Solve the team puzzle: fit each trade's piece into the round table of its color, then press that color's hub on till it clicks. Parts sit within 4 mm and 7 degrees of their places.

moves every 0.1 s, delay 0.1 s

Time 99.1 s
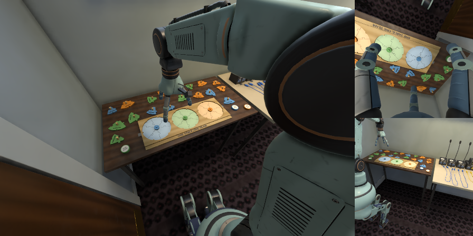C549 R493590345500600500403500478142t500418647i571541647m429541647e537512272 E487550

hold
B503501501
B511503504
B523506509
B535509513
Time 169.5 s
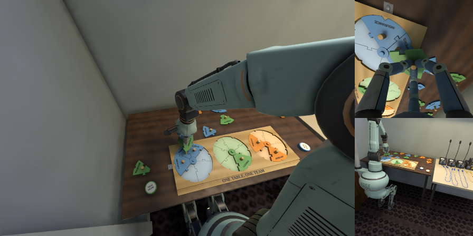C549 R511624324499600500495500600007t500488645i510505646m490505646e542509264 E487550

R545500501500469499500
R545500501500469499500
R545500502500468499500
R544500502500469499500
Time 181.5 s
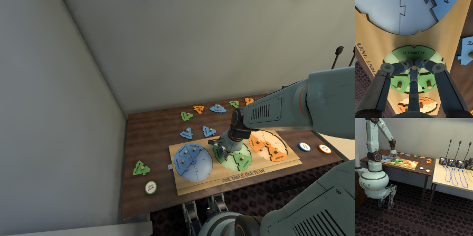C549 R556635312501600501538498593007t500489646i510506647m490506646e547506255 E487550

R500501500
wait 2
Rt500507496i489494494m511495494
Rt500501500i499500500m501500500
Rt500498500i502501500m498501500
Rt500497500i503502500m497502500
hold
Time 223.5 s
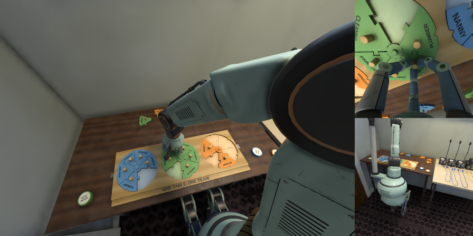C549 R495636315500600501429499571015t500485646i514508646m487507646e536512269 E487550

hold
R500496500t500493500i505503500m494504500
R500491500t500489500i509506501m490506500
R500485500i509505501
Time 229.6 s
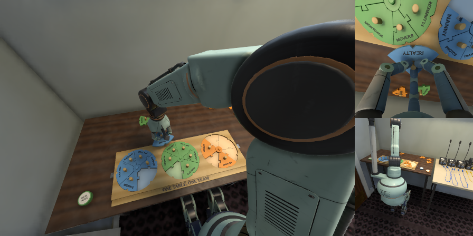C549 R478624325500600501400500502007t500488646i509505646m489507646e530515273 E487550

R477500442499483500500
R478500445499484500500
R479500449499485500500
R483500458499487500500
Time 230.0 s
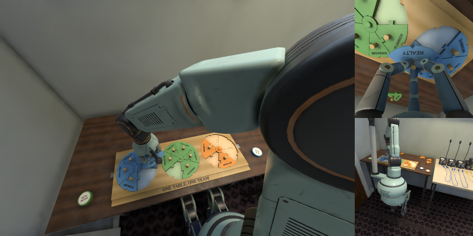C549 R468624300501600501402501478007t500488646i509505646m489507646e530512265 E487550

R488503471499492501500
R493508483499495501500
R497513493
R499516498
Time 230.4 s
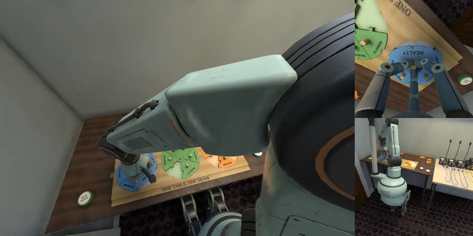C549 R463627286500600501407500464007t500488646i509505646m489507646e528512264 E487550

R500514500
R500510501
hold
hold
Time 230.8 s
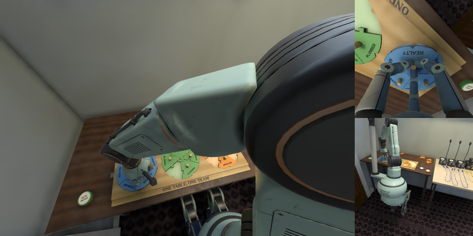C549 R463632286500600500407500464007t500488646i509505646m489507646e525513265 E487550

R500500500
hold
hold
R500500499500501500500
R500501499500502500500
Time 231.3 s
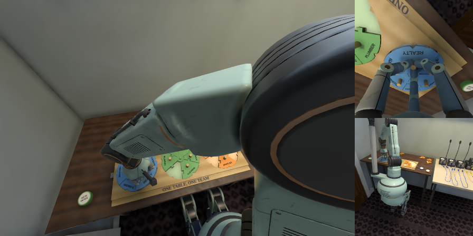C549 R463632286500600500407500464007t500488646i509505646m489507646e525513265 E487550

R500503499
R501505499
R500505500
R500505500
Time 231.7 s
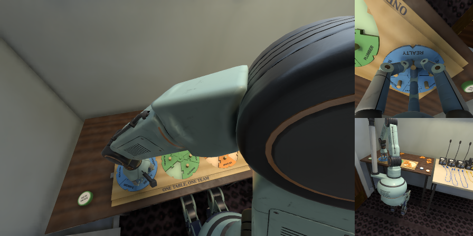C549 R463634285500600500406500465007t500488646i509505646m489507646e525513265 E487550

R500505500
R500504500
R500502500
Rm519487486
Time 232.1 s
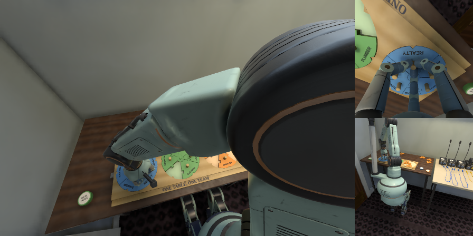C549 R463635285500600500406500465008t500488646i509505647m489507646e523514266 E487550

R500501500
hold
Rt500512494i486492491m514490491
Rt500504498i495497497m505496497
Rt500499500i501500500m499501500
Rt500497500i503501500m497502500
Rt500497500i503501500
Ri502501500
Ri503502500
hold
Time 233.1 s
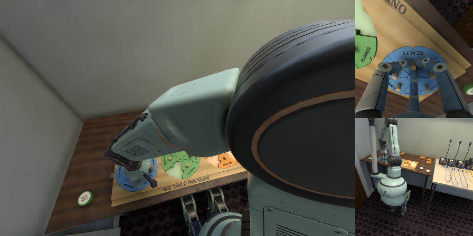C549 R463636285500600500406500465014t500484646i512506647m486508646e523514266 E487550

hold
Ri501501500
hold
R500499500t500494500i505504500m495503500
R500496500t500489500i509506500m491505500
R500492500
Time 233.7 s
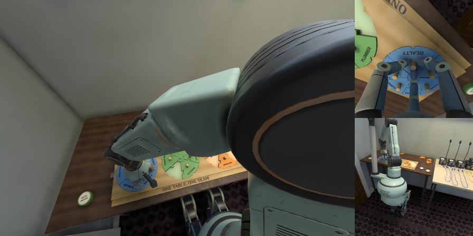C549 R463635285500600500406500465022t500481646i516509646m484510646e523514266 E487550

R500486500
R500482501
R499485508500501499500
R497490518
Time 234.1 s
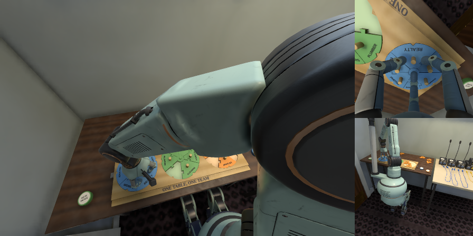C549 R462628287500600500406500466037t500473646i523514647m477513646e527512264 E487550

R494496533500502500500m499500500
R492500547500503500500
R491502558500503500500
R491503562500503500500
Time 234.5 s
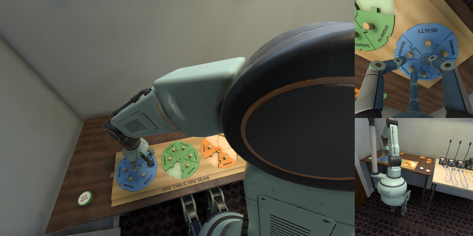C549 R460627302500600500405500469038t500473646i523514647m477513646e524515268 E487550

R490503562501504500500
R490503563501504500500
R490503564501504500500
R490503562501503500500
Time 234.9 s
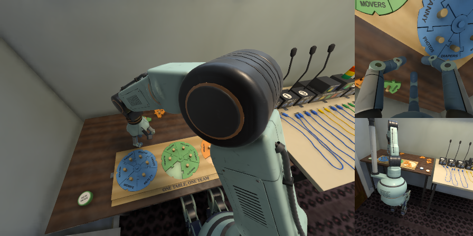C549 R456629329501600499403500474038t500473646i523514647m477513646e516524280 E487550

R490503563501503501500
R490503562501504501500
R491502555501503500500
R492502545501502500500
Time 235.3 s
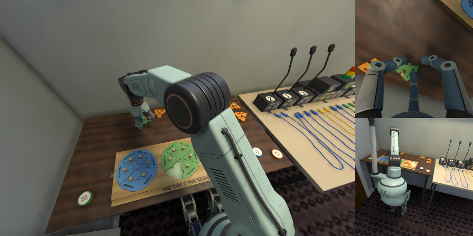C549 R452630356500600499402500479038t500473646i523514647m477513646e508539294 E487550

R494502532501502500500
R497501519
R498500508
hold
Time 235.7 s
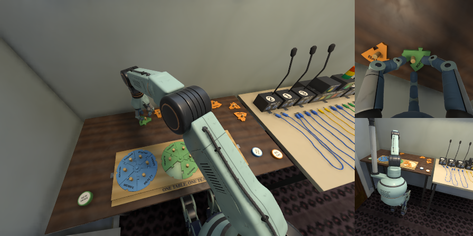C549 R450630368501600499402500481038t500473646i523514647m477513646e504552302 E487550

hold
hold
R500502500t500505500i496497500m504498500
R500505501
R500509501t500505500i496497500
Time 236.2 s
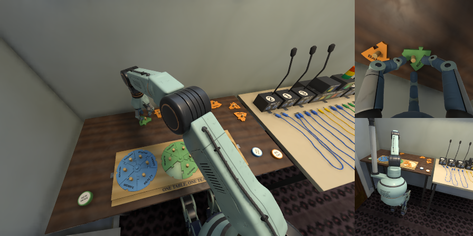C549 R449631368500600500402500481034t500476646i522513647m478513646e503553303 E487550

R500511501t500505500i495498500m504498500
R500512500t500505500i496498500m504498500
R500511500t500505500i495498500m504498500
R500508500t500505500i496497500m504498500
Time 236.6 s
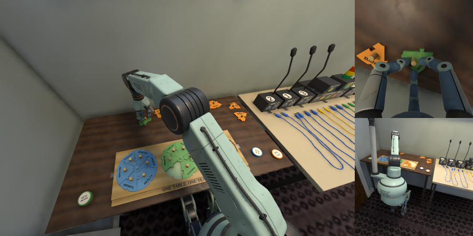C549 R449635368500600500402500481024t500481646i517510647m482511646e503554303 E487550

R500505500t500505500i496497500m504498500
Rt500505500i495497500m504497500
R500501500t500505500i495497500m504497500
Rt500505500i495497500m504497500
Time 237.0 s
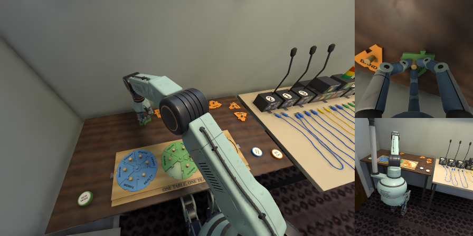C549 R449637368500600500402500481012t500488647i512507647m487508647e503555303 E487550

Rt500502499i496498498m503498499
Rt500508495i489494492m511494493
Rt500514492i482489487m518490488
R500499500t500515491i480489486m520489487
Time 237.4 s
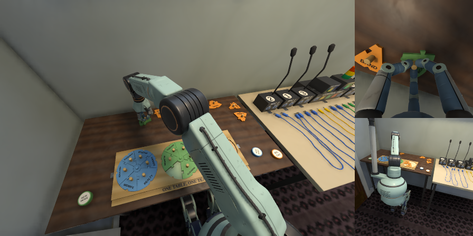C549 R449637368500600500402500481008t500489646i510506646m488507646e503555303 E487550

R500494500
R500487500
R500478500
R501471499
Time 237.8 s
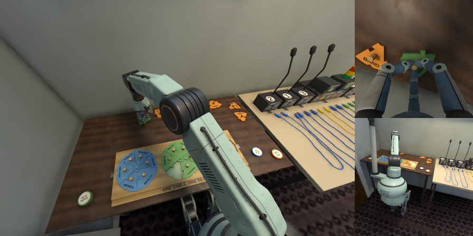C549 R449634368500600500402500481007t500490646i510505646m489507646e503554303 E487550

R504475495500498500500
R508484488500496500500
R514491478500491500500
R521496468500487500500
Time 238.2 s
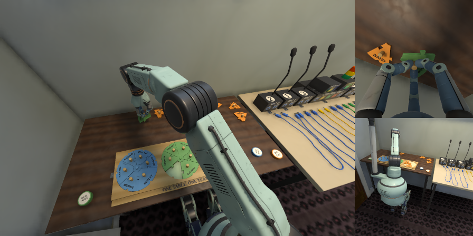C549 R452624365500600500403500477007t500490646i510505646m489507646e506547300 E487550

R526499461500485500500
R528500458500484500500
R528500457500484500500
R528500458499484499500
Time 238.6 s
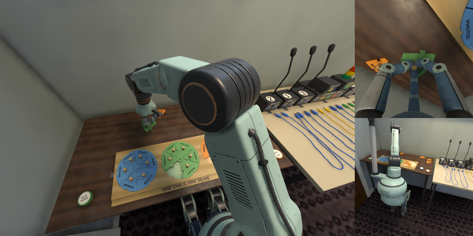C549 R463624348500600501410500455007t500490646i510505646m489507646e515530290 E487550

R529500457499483499500
R528500458499484499500
R527499458499484499500
R528500457499483500500
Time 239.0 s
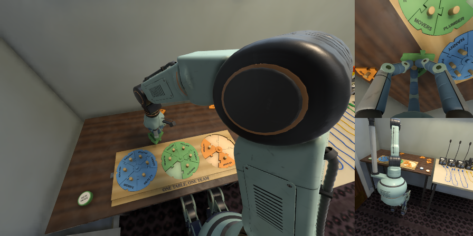C549 R475624330500600501424500435007t500490646i510505646m489507646e526518278 E487550

R528500458499484500500
R528499459499484499500
R527499459500484499500
R526500460500485500500
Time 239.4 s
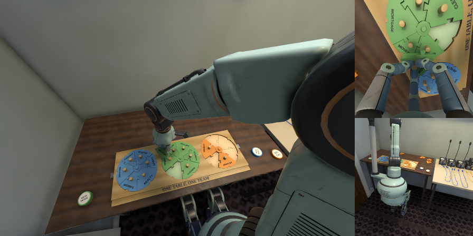C549 R489624309500600501445501417007t500490646i510505646m489507646e540509262 E487550

R525500462499486500500
R521500468499488499500
R514503479499491499500
R508507488499495500500
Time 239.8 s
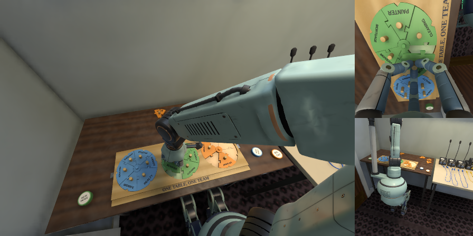C549 R497624296500600501460500408007t500490646i510505646m489507646e548506254 E487550

R503513495
R501516499
R500514500500500499500
R500510500
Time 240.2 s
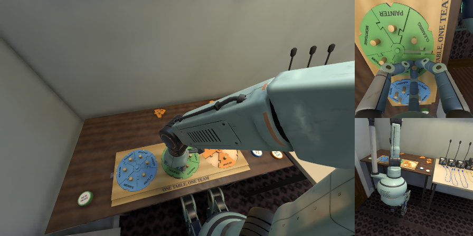C549 R499631294500600500462500407007t500490646i510505646m489507646e546507256 E487550

R500505500i480490488m519488487
hold
hold
hold
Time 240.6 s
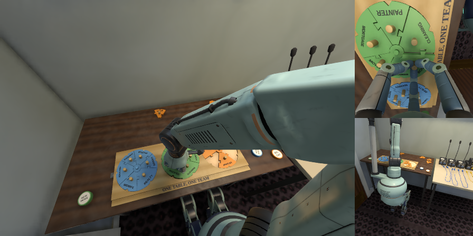C549 R499632294500600500462500407007t500490646i510506646m488507646e545507257 E487550

R500500500500500501500
R500501500499501501500
R500502500498501501500
R500504500
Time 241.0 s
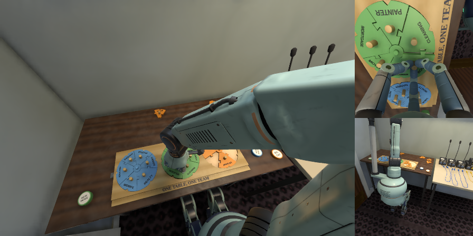C549 R499632294499600499462499408007t500490646i510506646m488507646e545507257 E487550

R500505500
R500505500
R500505500
R500505500
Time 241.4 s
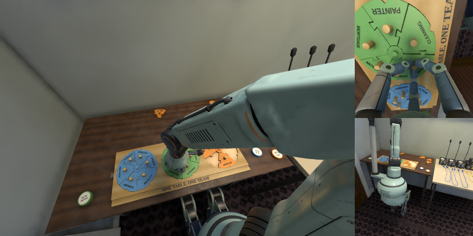C549 R498634294499600498462498408007t500490646i510506646m488507646e544507258 E487550

R500504500
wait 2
Rt500510495i485493491m515491491
Rt500504498i495497497m505497497
Rt500499500i501500500m499500500
Rt500497500i503501500m497501500
Rt500497500i502501500m498501500
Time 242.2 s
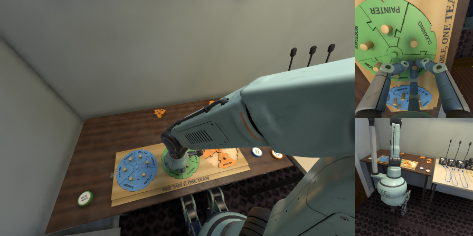C549 R498635294499600498462498408010t500489646i511506647m487507646e543508259 E487550

hold
Ri501501500
Rt500498500i502501500m501500500
hold
Rt500498500i501501500
Rm500500501
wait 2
R500496500t500489500i509505500m491505499
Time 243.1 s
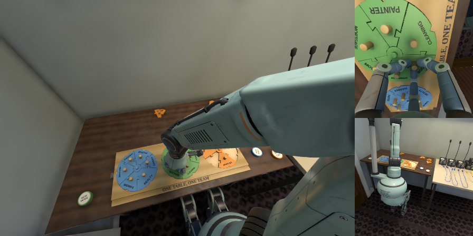C549 R498636294499600498462498408016t500484646i514508647m486508647e543508259 E487550

R500491500m491505499
R500486500
R500482501i504502500
R498485506500502500500i502501500
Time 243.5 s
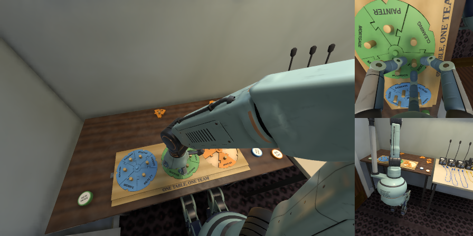C549 R499631294499600498462498408036t500474646i522513646m478513646e547507255 E487550

R496490514500503500500
R491496527500505499500
R487500538500508499500
R485502545500509500500
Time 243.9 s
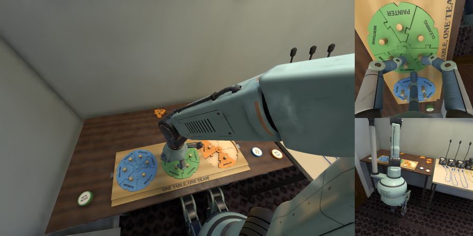C549 R496627303499600498456498410037t500473646i523513647m477513646e542508261 E487550

R484502547500510500500
R484502549501510500500
R484502549501510500500
R484502549501510500500
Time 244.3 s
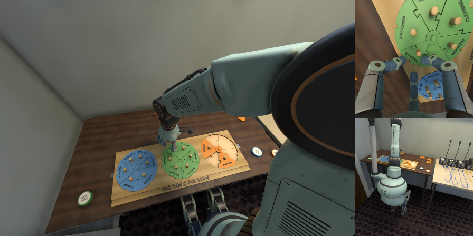C549 R489628323500600498443498418037t500473646i523513647m477513646e533514273 E487550

R484502550501510500500
R483502550501510500500
R484502549501510500500
R484502548501510500500
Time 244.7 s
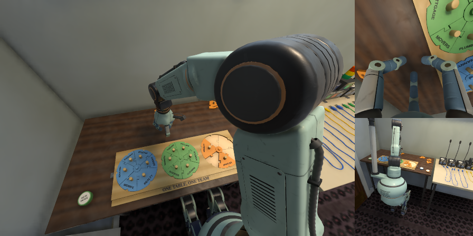C549 R483629342500600498433498426037t500473646i523513647m477513646e527521284 E487550

R484502549502510500500
R483502550502510500500
R484502548501510500500
R486502542501509500500
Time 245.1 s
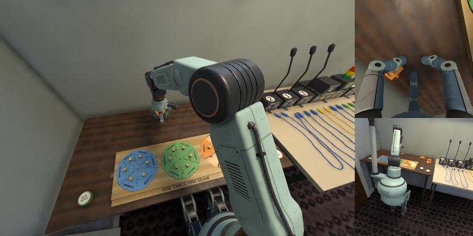C549 R475629364500600499422500437037t500473646i523513647m477513646e519535297 E487550

R488502536501508500500
R491501525501505500500
R495500515501503500500
hold
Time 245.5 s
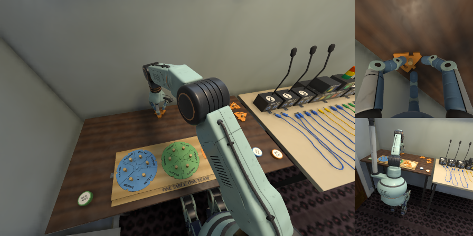C549 R470630379501600499416500446037t500473646i523513647m477513646e514549306 E487550

R499500502
hold
hold
R500502500t500504500i496498500m504498500
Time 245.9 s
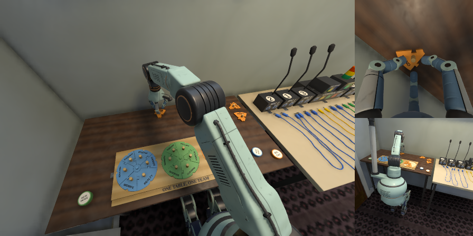C549 R470630381501600500415501447037t500473646i523513647m477513646e513551308 E487550

R500505501
R500509501i496498500
R500511501t500504500i496498500m504498500
R500512500i496498500m504498500
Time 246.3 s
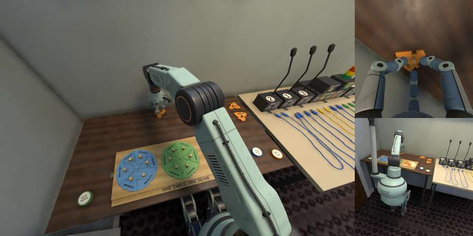C549 R470633381501600500415501447029t500477646i520511647m481511646e513552308 E487550

R500511500t500504500i496497500m504498500
R500509500t500504501i496497500m504498500
R500506500i496497500m504498500
Rt500504500i495498500m504498500
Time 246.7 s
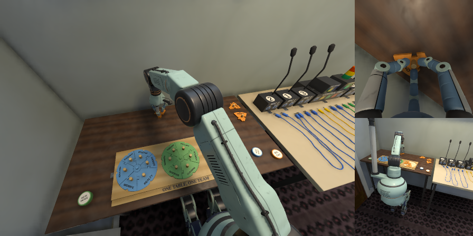C549 R470637381501600500415501447019t500482647i515508647m485509646e513554309 E487550

Rt500505500i495498500m504497500
Rt500505500i495498500m504497500
Rt500505500i495497500m504497500
Rt500503498i496497497m504498497
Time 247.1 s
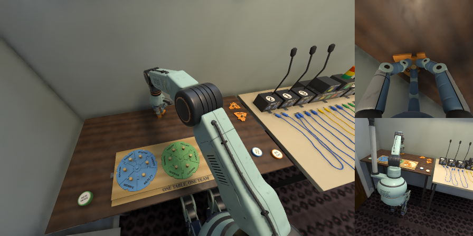C549 R470637381501600500415501447010t500487647i511507647m488507647e513554309 E487550

Rt500509495i488493492m512493493
R500500500t500514491i482489486m519489487
R500494500t500516491i481489486m519489487
R500487500i481489487
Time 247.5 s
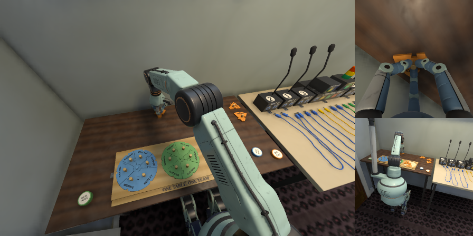C549 R470637381501600500415501447007t500488646i509506646m490506646e513554309 E487550

R500478500t500515492i482489488
R501471500
R506474496500503500500
R513483490500508500500
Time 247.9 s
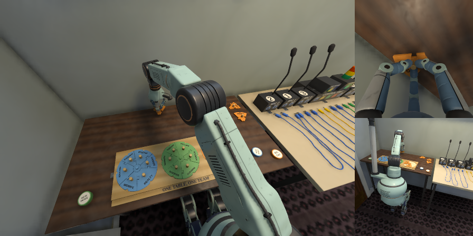C549 R470627381500600500415501448007t500488646i509506646m490506646e513551307 E487550

R525491482500515500500
R537497474499521500500
R545499468499525500500
R547499466500527500500
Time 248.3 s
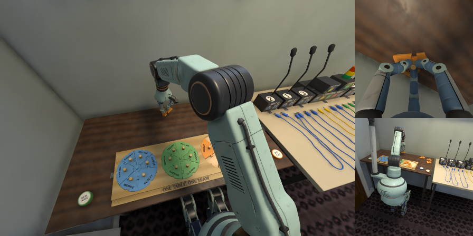C549 R485624370500600500403500475007t500488646i509506646m490506646e524533298 E487550

R548500466500528500500
R548500465499528500500
R547500466499527499500
R547500466499527499500
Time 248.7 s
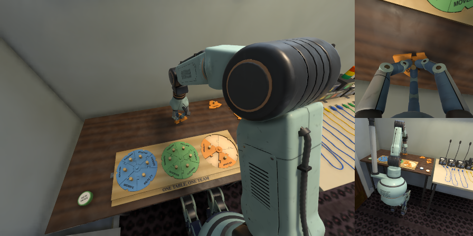C549 R503624357499600501401499512007t500488646i509506646m490506646e533522288 E487550

R548500466499527500500
R548500465499528500500
R548499465499528499500
R548499465499528499500
